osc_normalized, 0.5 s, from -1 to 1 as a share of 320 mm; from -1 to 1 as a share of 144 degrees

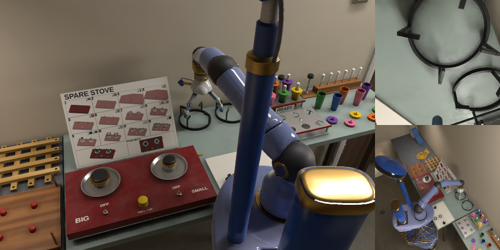R 612 239 95, -1 -1 -100, 71 -70 0, 142, tips 0 -93 140, 89 48 135, -80 46 140. Base. Camera -571 268 948, 78 2 -63, 2 -100 -1

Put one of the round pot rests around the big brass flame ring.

[0.058, 0.022, -0.017, 0.001, -0.001, 0.303, -1.00, 0.000, 0.000, 0.000, -0.004, -0.001, 0.002, 0.000, 0.000, 0.000, -0.001, 0.000, 0.000]
